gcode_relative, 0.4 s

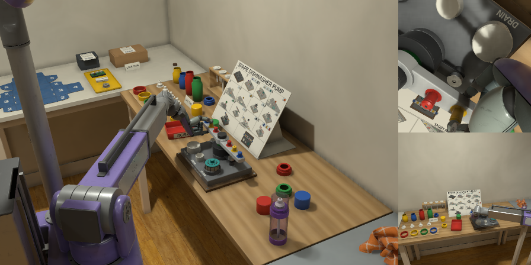R 537 636 961, 98 3 -17, -17 0 -98, 13, tips 16 23 122, 16 67 123, 6 35 84, -8 31 76, -18 31 68. Base. Camera 105 -895 1856, 21 84 -50, 96 -27 -5

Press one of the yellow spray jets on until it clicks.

G91 G1 X0.0 Y0.0 Z0.0 A0.0 B0.0 C0.0 S0.0
M100 (thumb) 1.6 11.0 -11.3
M100 (index) 2.7 -10.2 -9.5
M100 (middle) 0.2 -1.0 -4.8
M100 (ring) 0.2 -1.1 -4.2
M100 (little) 1.3 -1.2 -5.0
